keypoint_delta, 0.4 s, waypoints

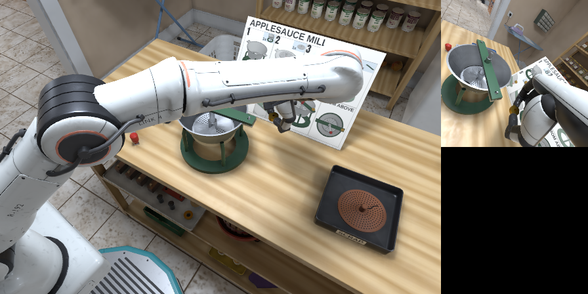R 129 571 534, 0 100 4, -29 -4 96, 8, tips 24 45 154, 25 85 156, 9 63 89, -14 60 80, -31 59 73. Base. Camera 729, -3 79 61, 100 3 0

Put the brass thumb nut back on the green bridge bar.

R474455497497500508492501488t501513495i502487494m500500500r500500500l501500501 B500500500
